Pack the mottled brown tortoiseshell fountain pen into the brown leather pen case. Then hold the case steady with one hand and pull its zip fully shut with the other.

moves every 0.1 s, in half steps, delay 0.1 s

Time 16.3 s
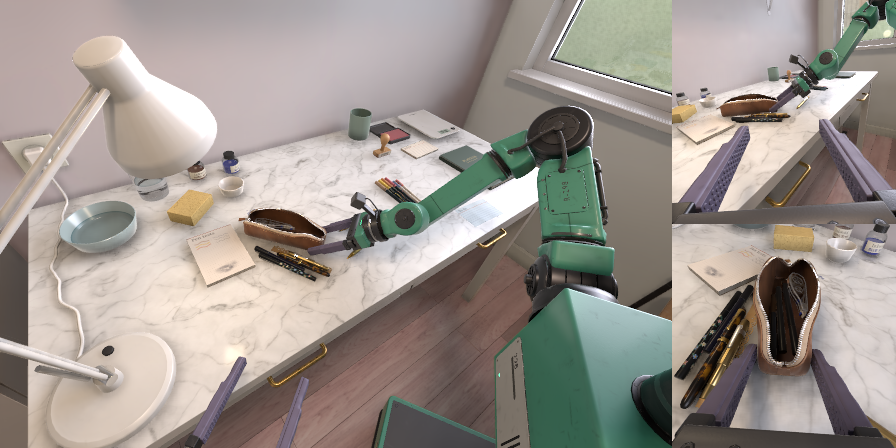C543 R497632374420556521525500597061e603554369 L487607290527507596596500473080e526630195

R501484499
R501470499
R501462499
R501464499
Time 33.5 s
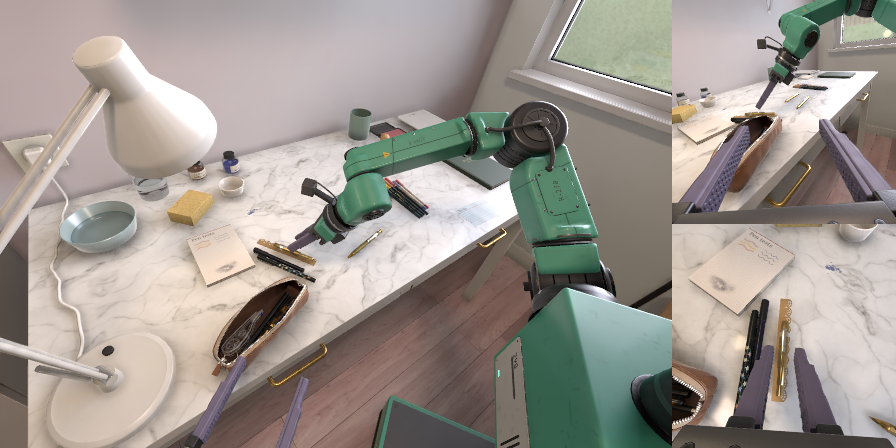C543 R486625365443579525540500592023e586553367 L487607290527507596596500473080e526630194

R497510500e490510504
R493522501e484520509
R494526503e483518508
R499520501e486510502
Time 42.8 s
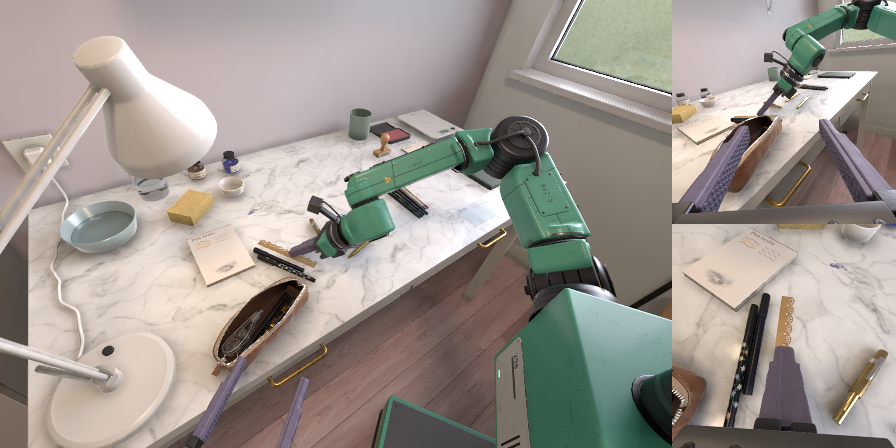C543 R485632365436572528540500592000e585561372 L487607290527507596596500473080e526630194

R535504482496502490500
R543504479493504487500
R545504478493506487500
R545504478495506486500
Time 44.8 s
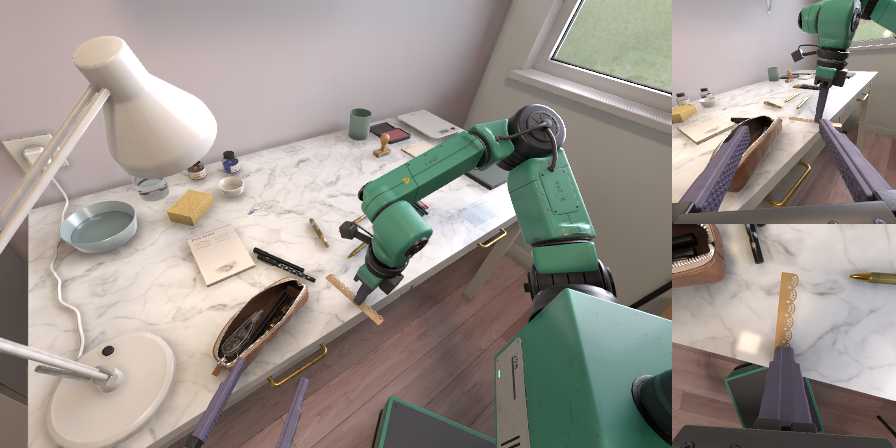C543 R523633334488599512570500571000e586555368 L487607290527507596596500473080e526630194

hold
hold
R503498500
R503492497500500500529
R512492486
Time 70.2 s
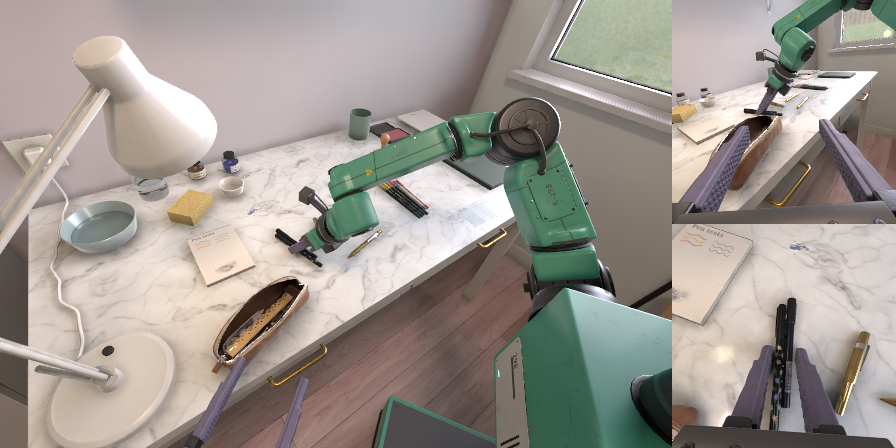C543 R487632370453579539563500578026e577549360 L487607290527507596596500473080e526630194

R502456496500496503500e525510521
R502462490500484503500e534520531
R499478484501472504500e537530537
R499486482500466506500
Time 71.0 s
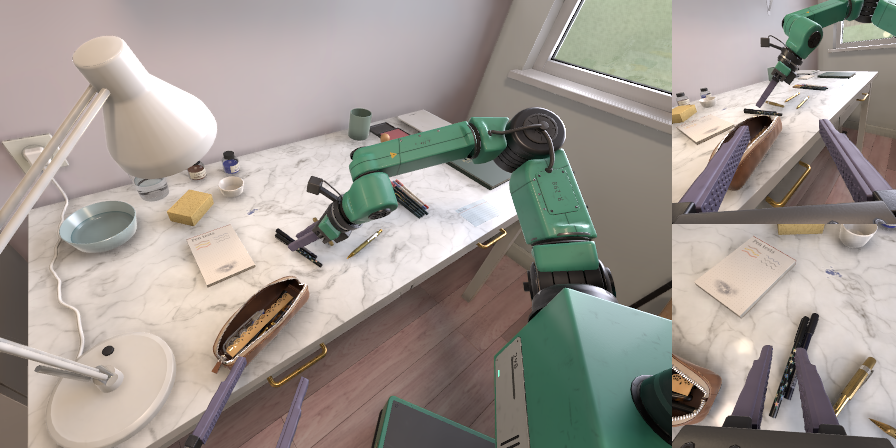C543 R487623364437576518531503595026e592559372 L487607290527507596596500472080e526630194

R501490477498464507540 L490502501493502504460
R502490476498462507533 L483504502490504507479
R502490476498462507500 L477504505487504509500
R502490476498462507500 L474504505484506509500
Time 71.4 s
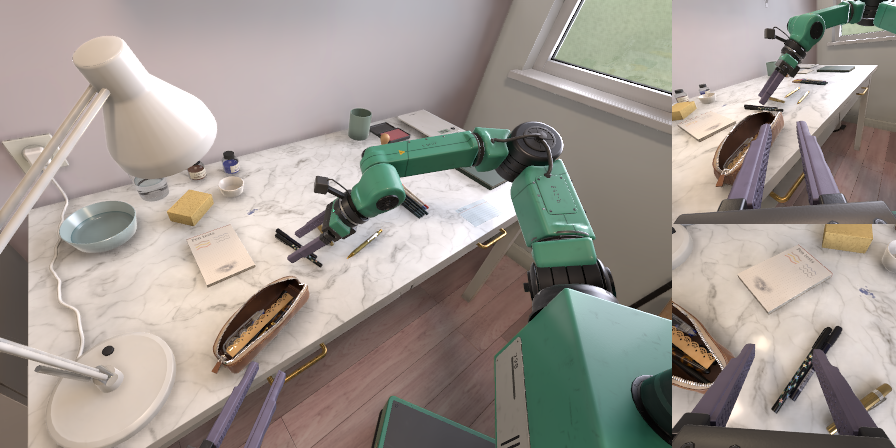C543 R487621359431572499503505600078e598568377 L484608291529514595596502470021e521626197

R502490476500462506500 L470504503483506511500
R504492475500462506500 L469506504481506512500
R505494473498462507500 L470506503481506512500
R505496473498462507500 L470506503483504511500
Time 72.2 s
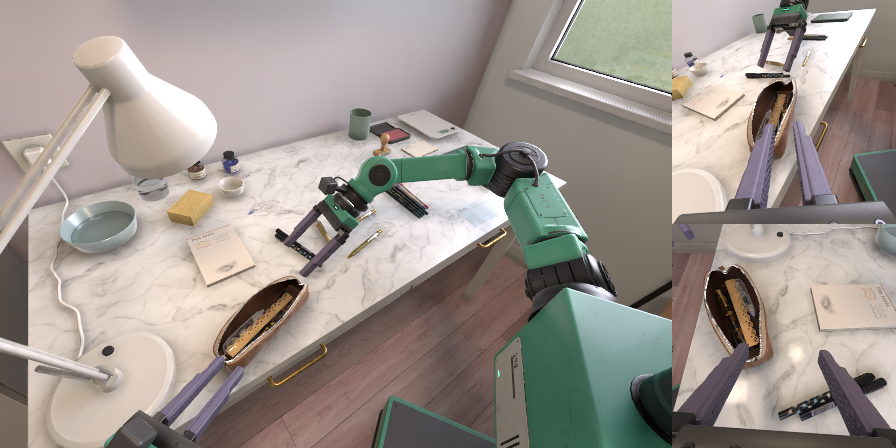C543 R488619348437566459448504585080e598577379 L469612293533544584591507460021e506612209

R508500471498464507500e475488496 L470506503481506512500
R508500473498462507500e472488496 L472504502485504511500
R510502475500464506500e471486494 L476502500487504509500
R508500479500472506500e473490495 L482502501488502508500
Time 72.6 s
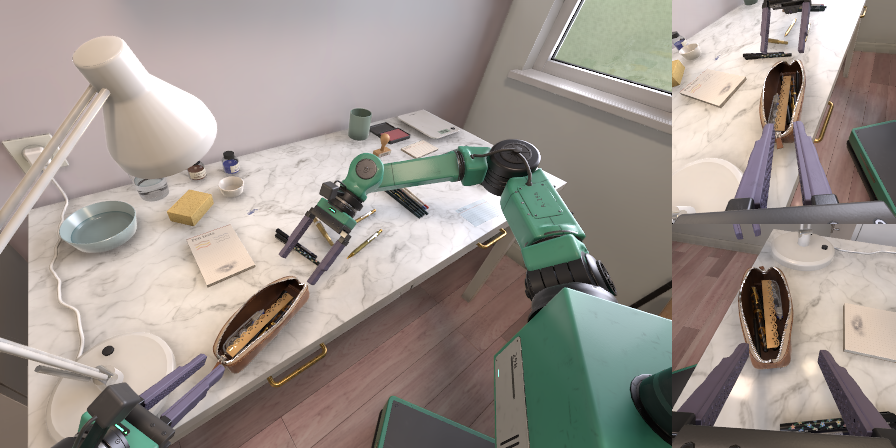C543 R489620342449563441426502567080e592574378 L463613293533556576589509455021e502603216

R505498485500480506500e480496496 L489500500493500504500
Re487498498 L496500498497500503500
R503498497500498500500
hold
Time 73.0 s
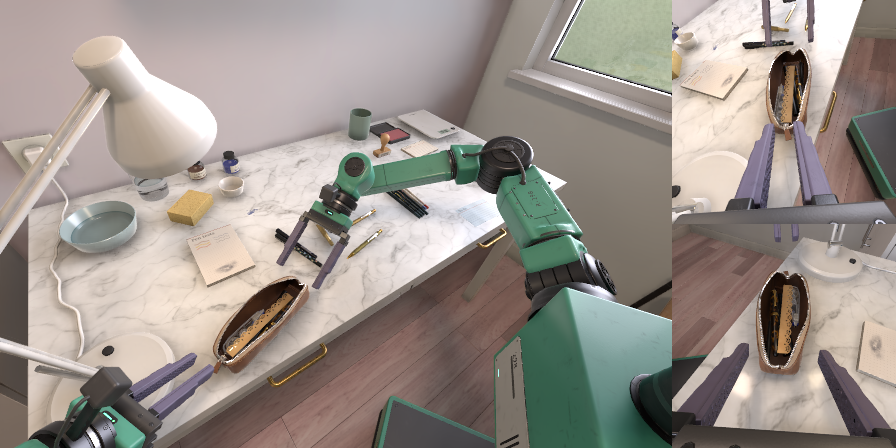C543 R490620339454561435418500558080e590574378 L460613293532561573588510453021e502601218

L501498499500500500500
hold
hold
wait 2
L504498499
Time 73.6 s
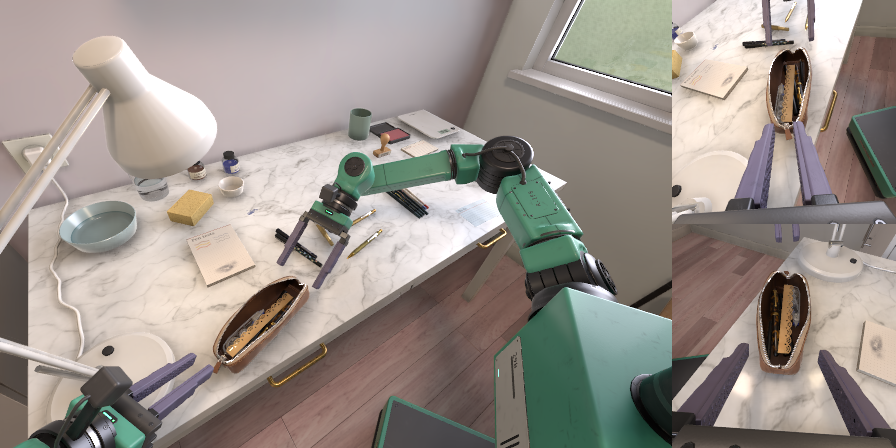C543 R490620339455561435418500558080e590573378 L460613293532561573588510453021e502601218

hold
hold
hold
R498518491 L504506502
R494536484500502500500e486496497 L505516506500502500500
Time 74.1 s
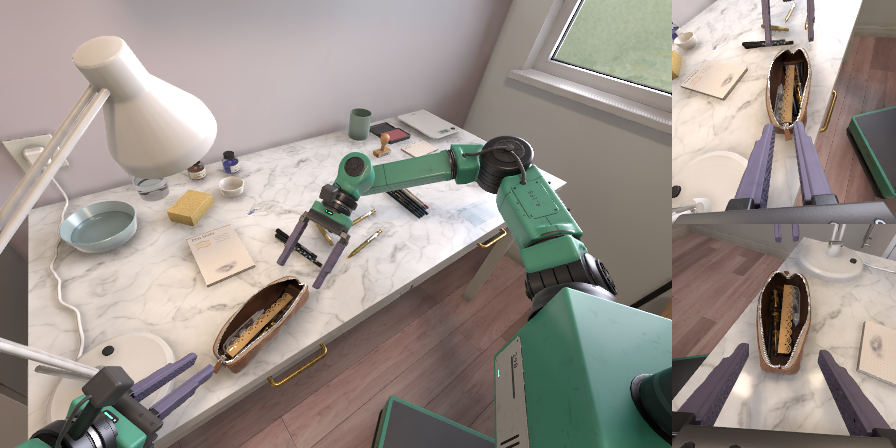C543 R490620339455561435418500558080e590573378 L460613293532561573588510453021e502601218

R494540481e482492495 L505528509
R494538481e482494495 L505532509500502500500
R495532486500502500500e483500496 L507526507
R498524491e486500497 L505518506
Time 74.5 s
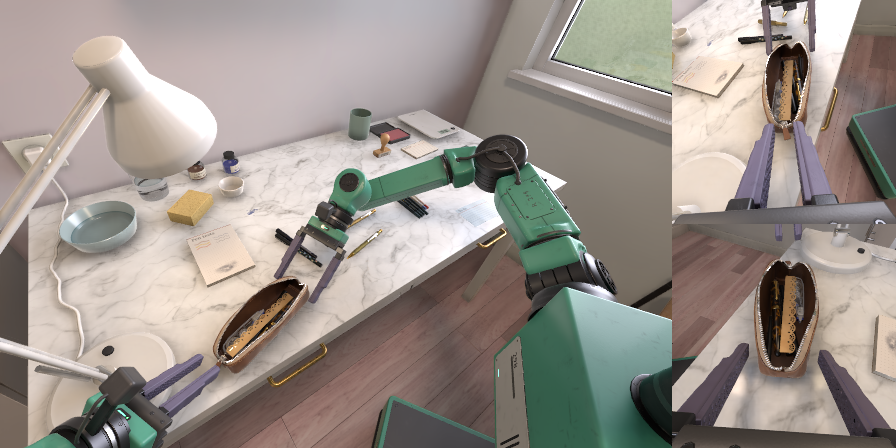C543 R488630335454561436419500558080e586573377 L461620296533561572587509452021e502604219

R500512497e493500498 L503508503
R501502499
hold
R501498499500500500460
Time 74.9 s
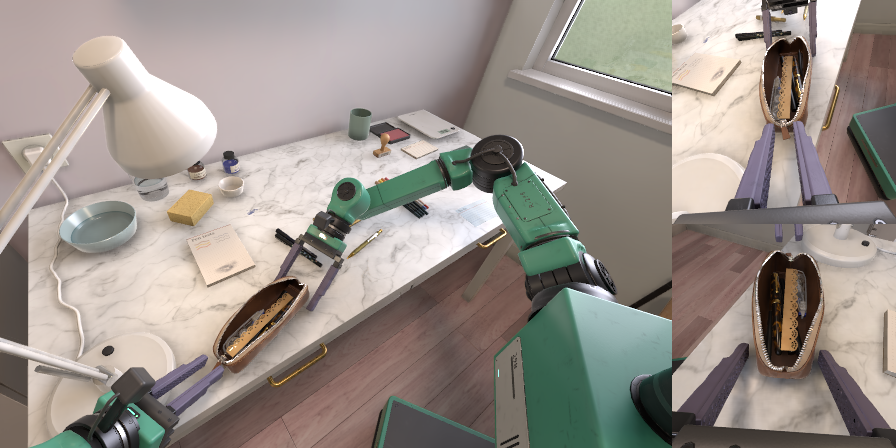C543 R488632335454561436419500559080e586573377 L462622296533561572587509452021e502605219

R501498499500500500460
R501498499500500500460
R501498499501500499460
R501500499501500499490
R501500499503500500490
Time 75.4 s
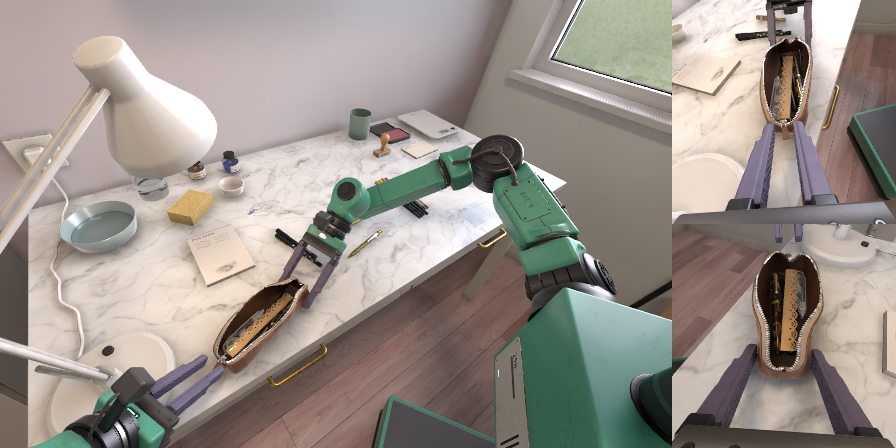C543 R488632335454561436419500559061e586573377 L462622296533561572587509452021e502605219

R501500499503500500490
hold
hold
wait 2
L504510502
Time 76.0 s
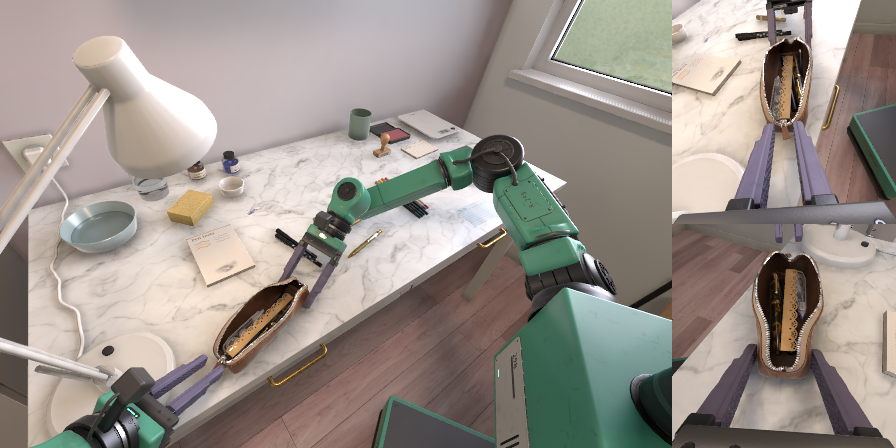C543 R488632335453561436419500559061e586573377 L462622296533561572587509452021e502605219

L506520503
L504524504
L504522504
L504514502
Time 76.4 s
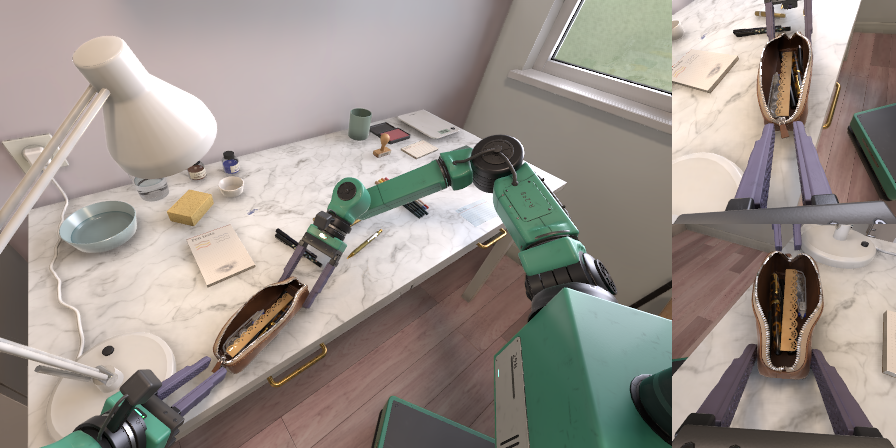C543 R488632335453561436419500559061e586573377 L462625297533561572587510452021e503607219

hold
hold
L500498500500500500479
hold
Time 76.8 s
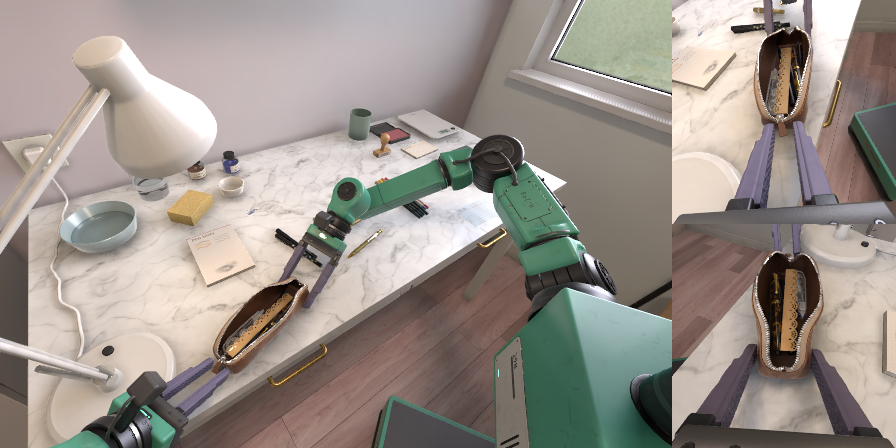C543 R488632335453561436419500559061e586573377 L462627298533561572587509452021e503608219

L503498500
hold
hold
hold
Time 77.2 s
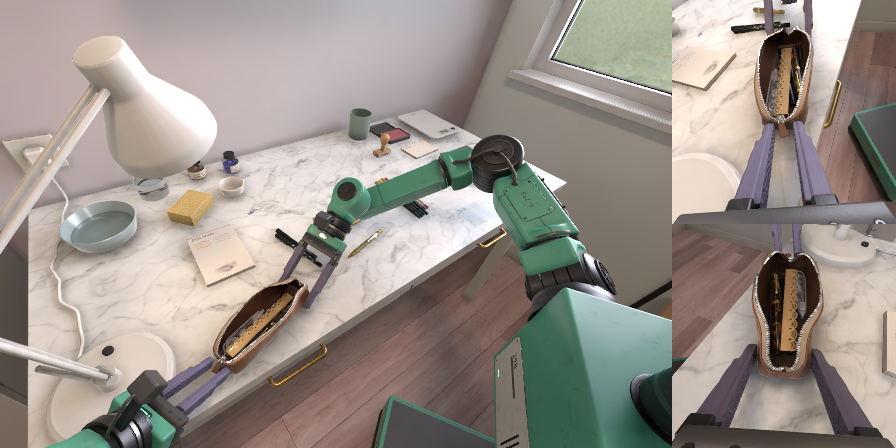C543 R488632335453561436419500559061e586573377 L462627298533561572587509452021e503608219

hold
hold
hold
hold
L507494505499502501500
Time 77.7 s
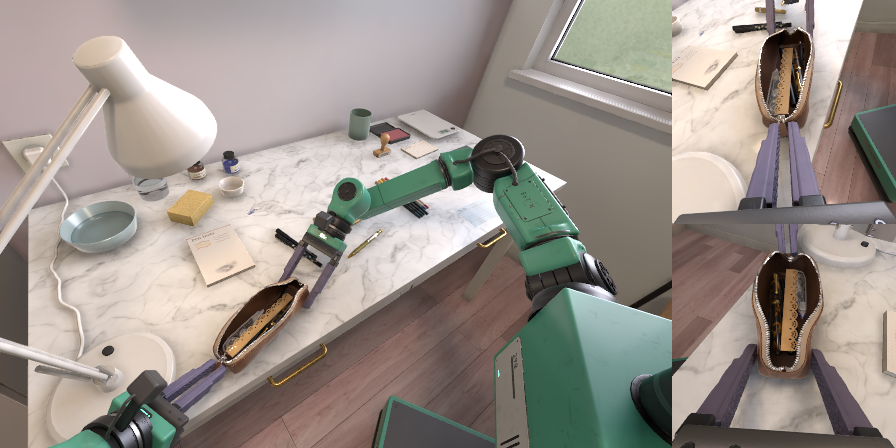C543 R488632335453561436419500559061e586573377 L462627298532561572588509453009e503608219

L512488510497504503500
L518482519496504504500
L523478525494502505500
L528474534494502505500
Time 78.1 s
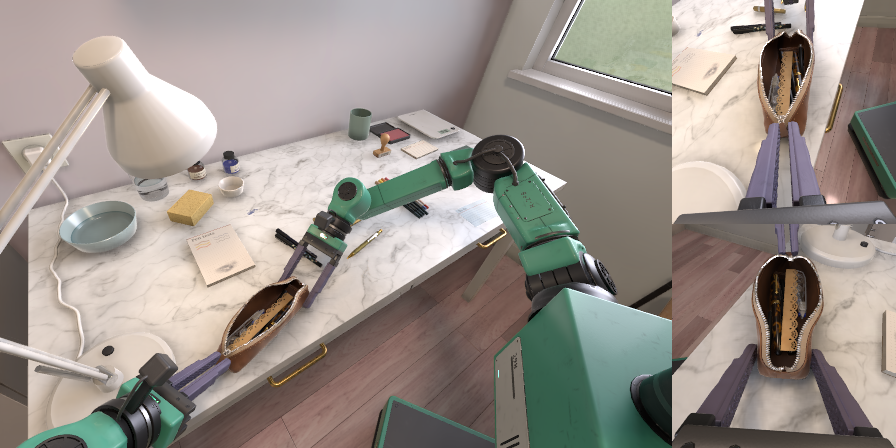C543 R488632335453561436419500559061e586573377 L464625300531565570588510453009e503607219

L538470544497504506500
L547472557497504506500
L551476564497504506500
L560484578496506504500
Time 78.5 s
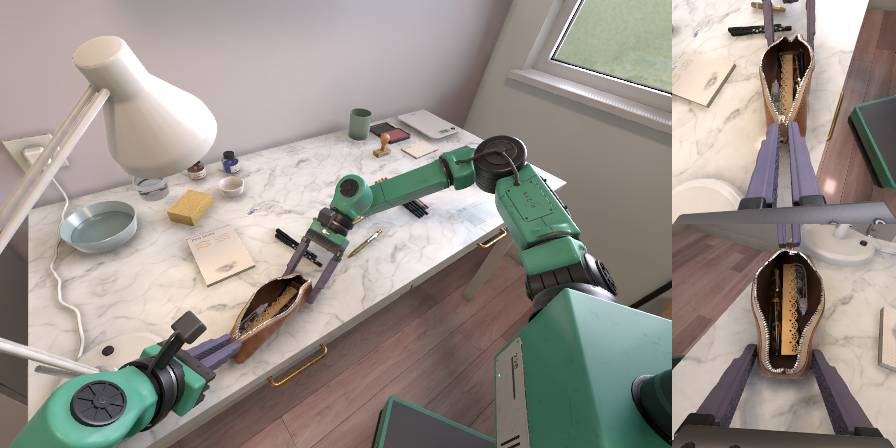C543 R490631338454562436419500559062e588573377 L469618306524573564588512453009e501602222

R486504472 L570494591497508503500
R500502503500500500500 L497502500500500500500
L484514482
R499502501499500501500
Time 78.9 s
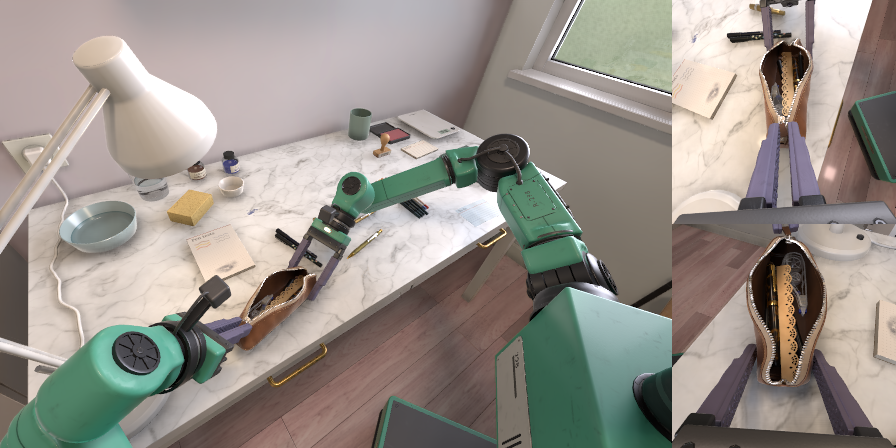C543 R489632338453564439420500561061e586571376 L470616308523575562588512453009e501600223

hold
R508500509
L503502500
hold
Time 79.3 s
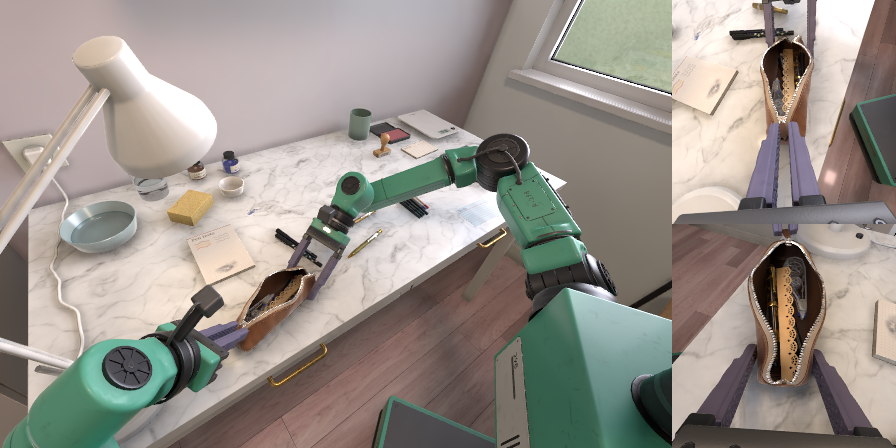C543 R490632339453564439420500560061e588572377 L470616308522575562588512454009e501600223

R503500500497498503510
R503500500497498503509
hold
R501496499499500501500
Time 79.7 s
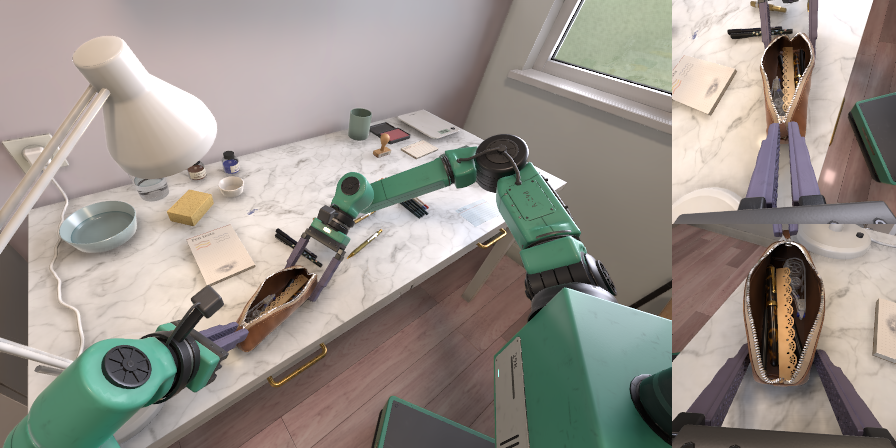C543 R490632340453563438420500560071e588572377 L470617309523575562587512453009e501600223

L503498497
L502504496500500500500
L500512494499500501500
R503498500499498501500 L499514493497500503500
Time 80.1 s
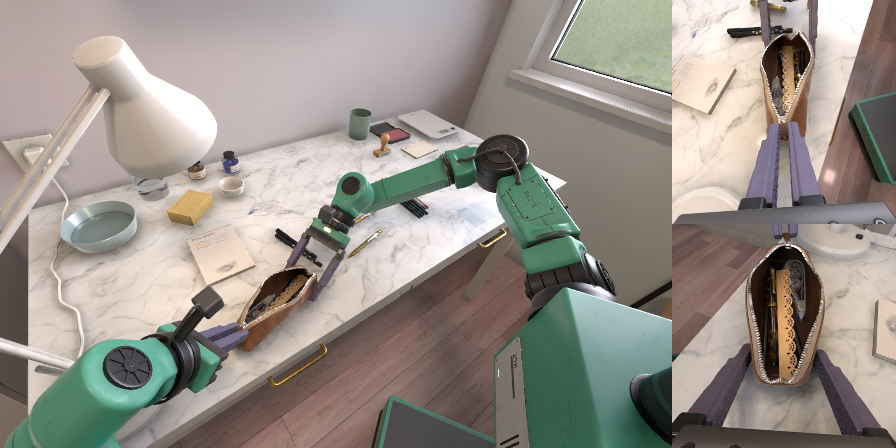C543 R490632340453563438420500560070e588573377 L470618308523576561587512453009e501601222

R504500502 L499514493
R507500505499496501500 L499514493497500500500
R505500506497496503500 L499516493496500501500
R504500504497496503500 L499514496
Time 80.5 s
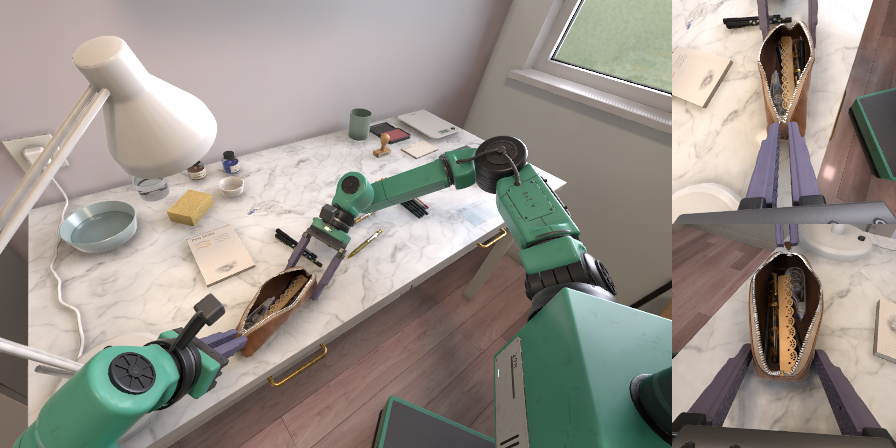C543 R490632341454561435418500558070e588574378 L469622307522577559587512453009e501602222

R506500503 L499510496499502501500
hold
R503500500
R503500500500500500460
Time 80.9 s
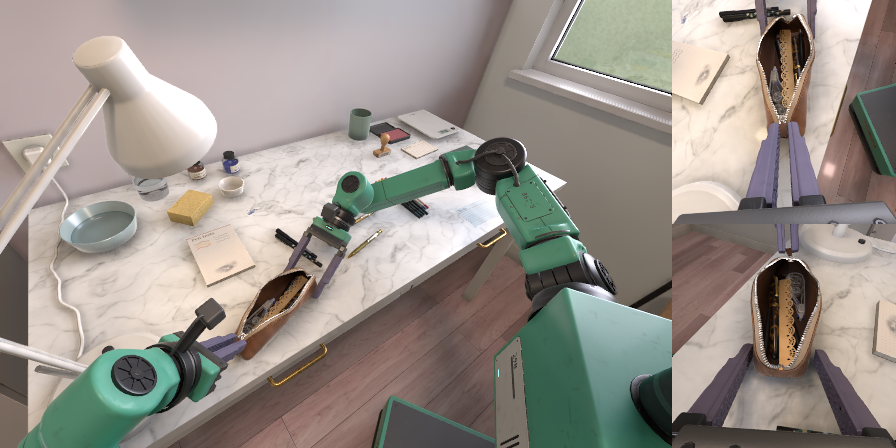C543 R491632341454560434418500557070e589574378 L468623307521578559587512452009e501602222

R503500500500500500460
R501500499500498500460
R500500500500498500460
R501500499501500499490 L503500497
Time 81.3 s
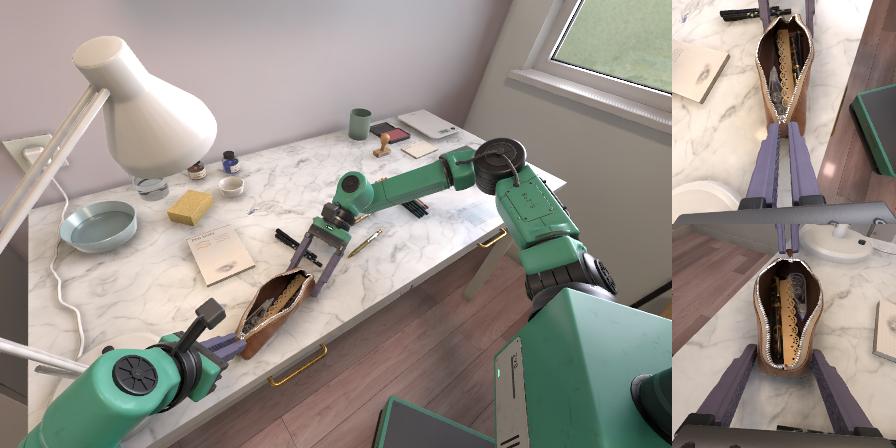C543 R491632341454559434418500557061e589575378 L468623307521578559587512453009e501602222

R501500499501500499490
R500500500501500499490
hold
hold
hold
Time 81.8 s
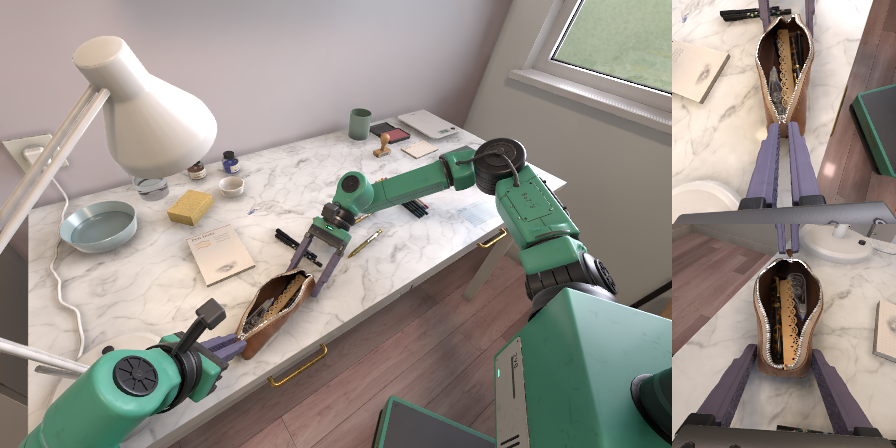C543 R491632341454559434418500557061e588575378 L468623307521578559587512453009e502602221

hold
L506498503497502503500
L510494507496502504500
R501500499 L512492513494502503500
L514490515494502503500
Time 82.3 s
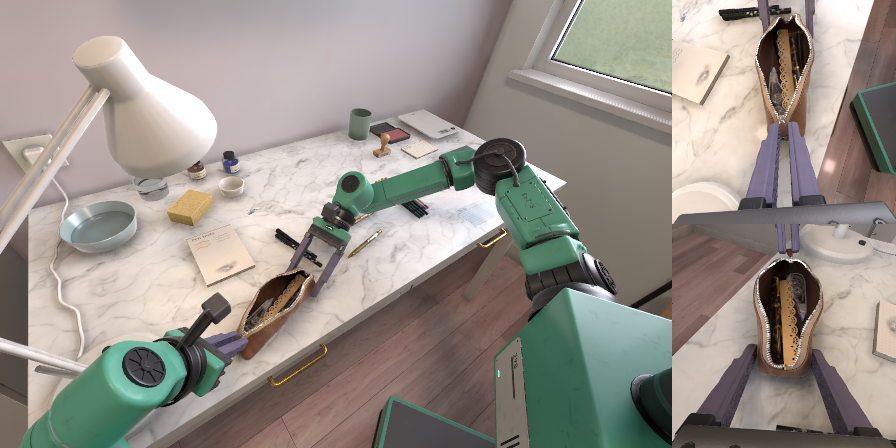C543 R491632341454559434418500557061e589575378 L470622308519580557587513453009e501601223

L514492515496502504500
L514492515496502504500
hold
hold
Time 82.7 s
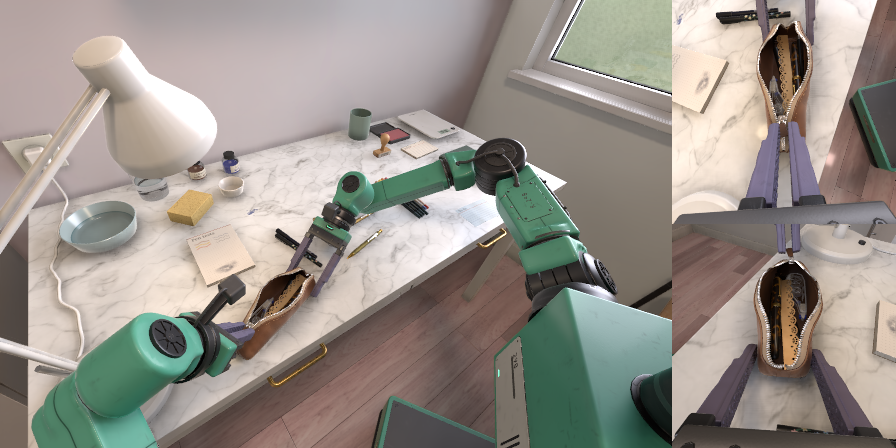C543 R491632341454559434418500557061e589575378 L471621311517582554587513452009e501599225

hold
hold
L508496506
L515492516
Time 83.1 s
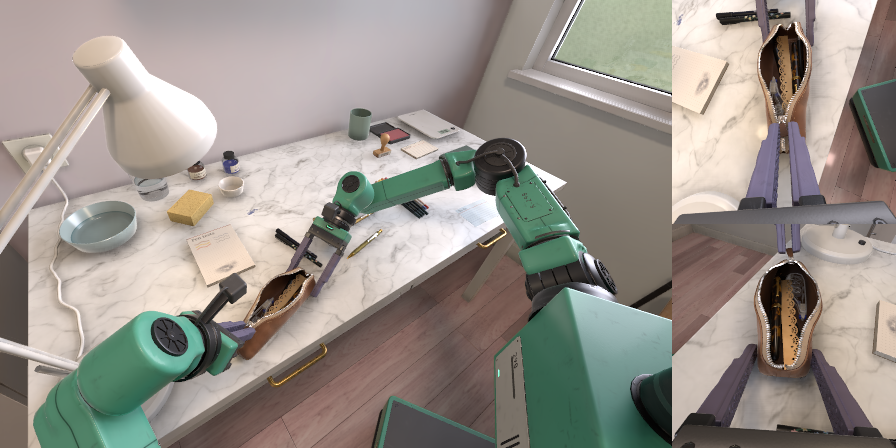C543 R491632341454559434418500557061e589575378 L472621311517582554587513452009e501599225

L520488525499502501500
L523488528
L531486537500502500500
L531488537499502501500
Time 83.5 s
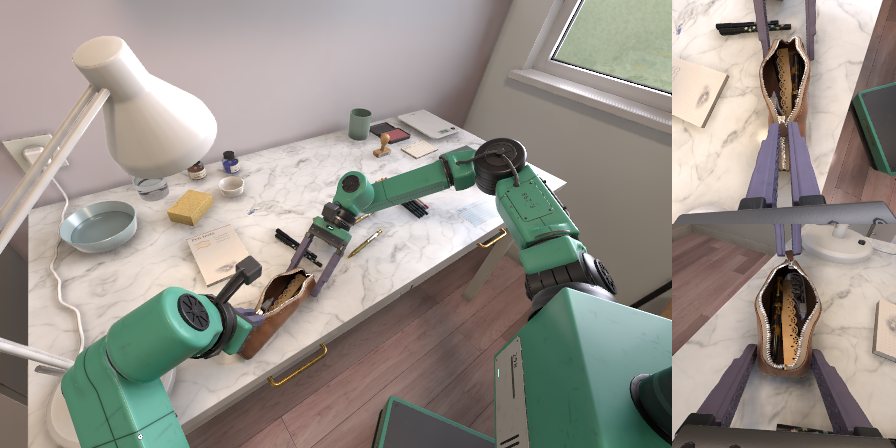C543 R491632341454559434418500557061e589575378 L476619318516583553587513452009e501597230

L534490540499502501500
L539490548500504500500
L537494550500502500500
L538496547500502500500
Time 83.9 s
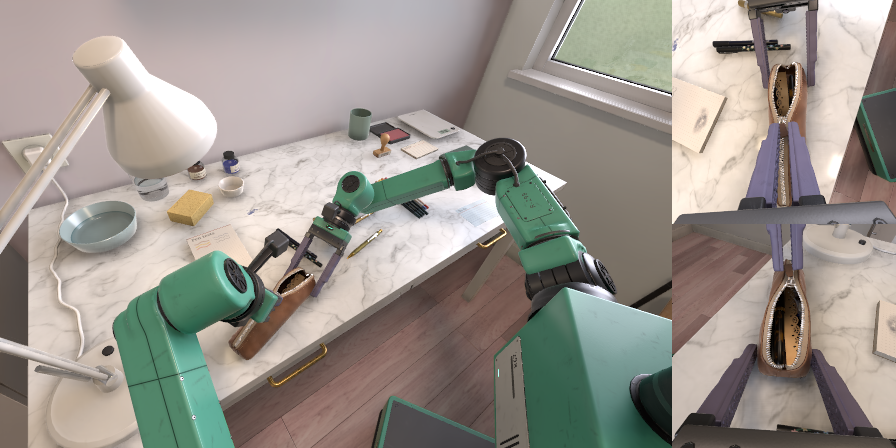C543 R491632341454559434418500557061e589575378 L482618326515585551587513452009e501596235

L539500546500504500500
L538502544501504501500
L535506541501502501500
L532508538500502500500
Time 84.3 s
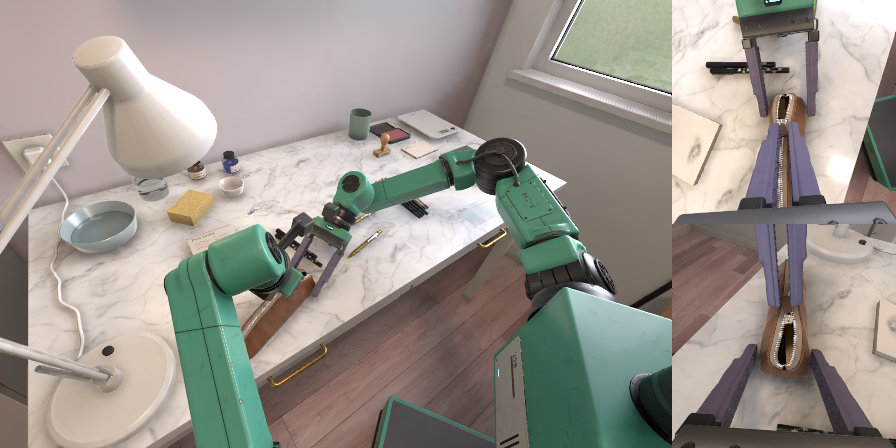C543 R491632341454560434418499557061e589575378 L490620338514586549586514452009e503594244

L528510534500502500500
L528512531
L522510524501502499500
L518506516
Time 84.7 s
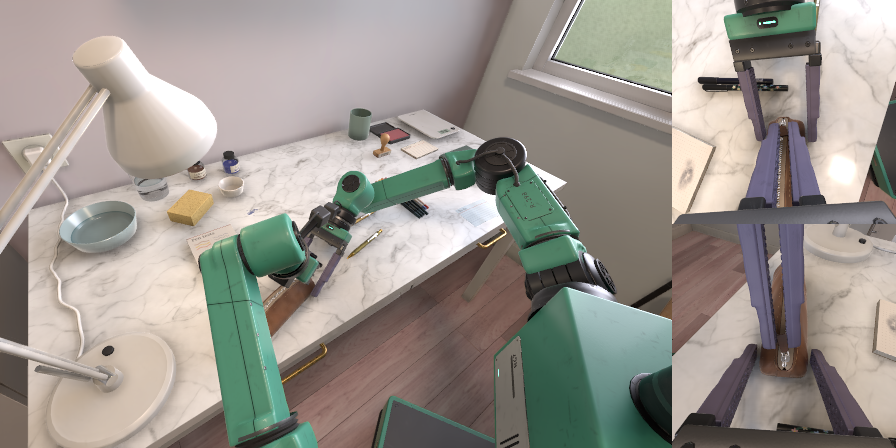C543 R491632341454560434418500557061e589574378 L495623344513587548586514451009e505594250

L514502509501502499500
hold
hold
L507502502501502499517
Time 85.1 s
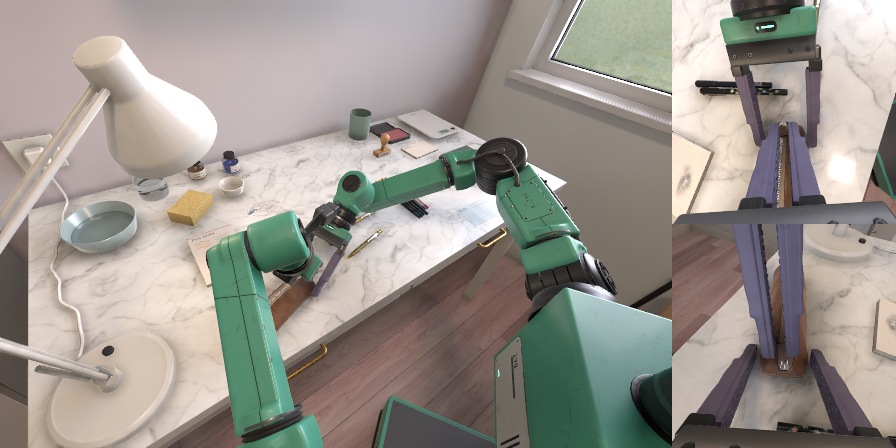C543 R491632341454560434418500557061e589575378 L495623345512587547586514451009e506594251

L504502499500502500500
L503502497
L500498494
L493478487
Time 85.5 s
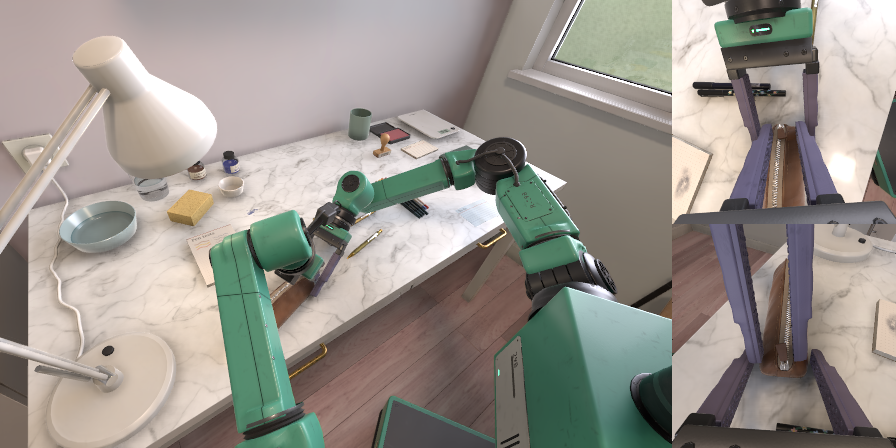C543 R491632341454560434418500557061e588574378 L495624345512588547586514450026e506594250

L490458477501500499540
L488444454506500495540
R501498499 L487438433512500492524
R500490497 L487442417513500491500
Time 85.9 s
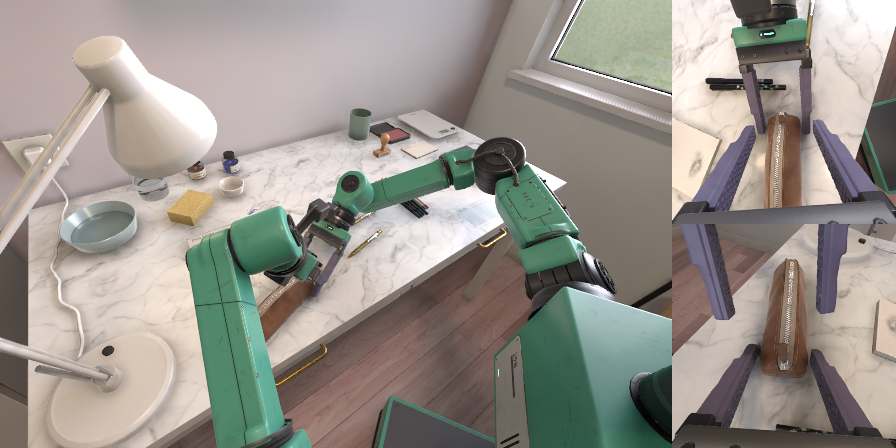C543 R491632341455560434418500557061e588574378 L493613335515585551586514451080e503592242

R500480497 L489446417515500489500
R503472497 L493458433513500491500e492518450
R504470499 L496472452507500493500
R503474500 L500486476
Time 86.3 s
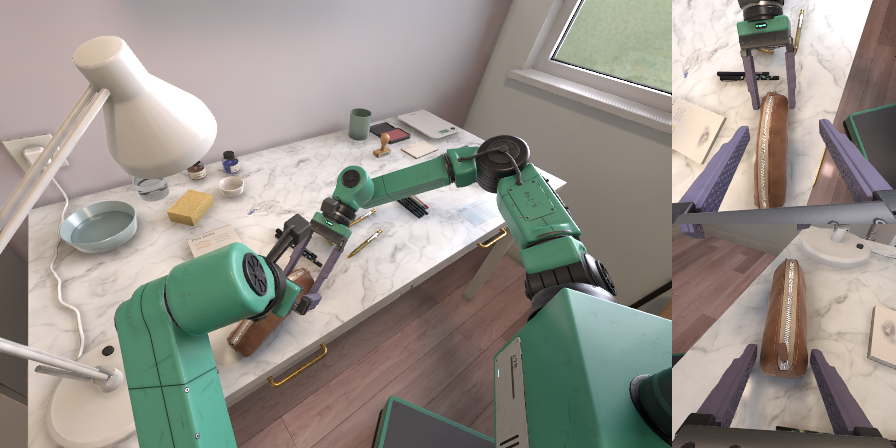C543 R491627341455561434418500557061e589573377 L491604321520579558587513453080e501595230

R500476500499500501500 L500494492
hold
R500492497
hold
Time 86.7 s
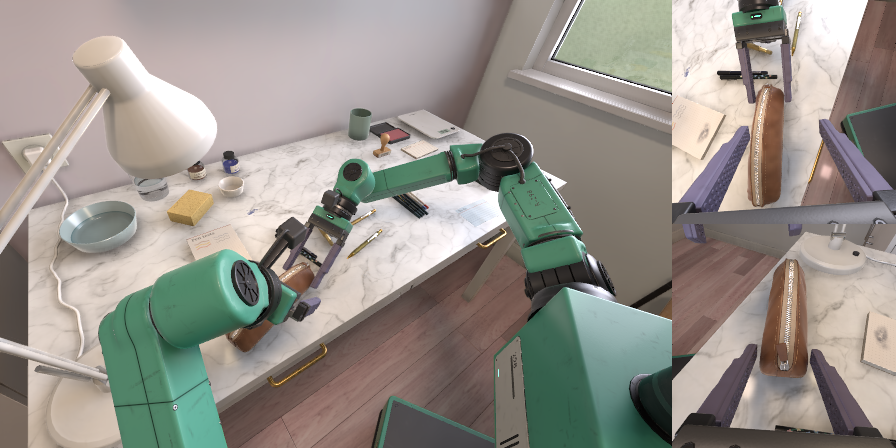C543 R491625341455560434418500557061e590572377 L490603320521579558587512453080e500595229

hold
hold
hold
R505498512499502501500
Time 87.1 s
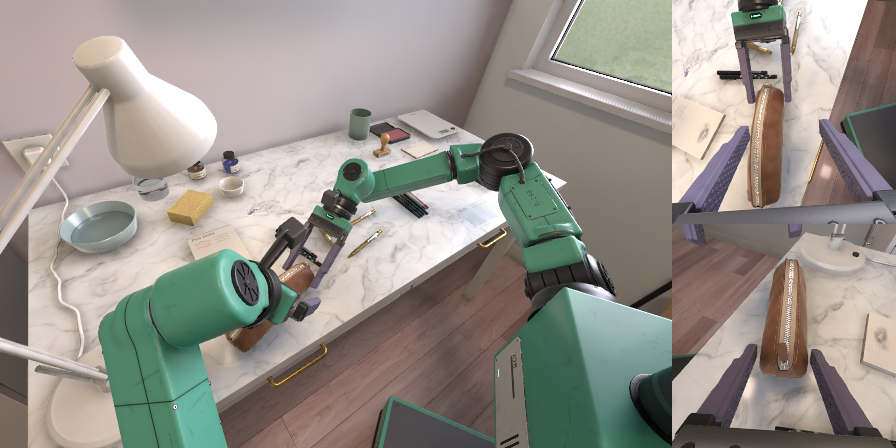C543 R491624341455560434418500557061e590572377 L490603320521579558587512453080e500595229

R509496530499506501500
R512496549500510500500
R516496562500512500500
R517494569500514500500
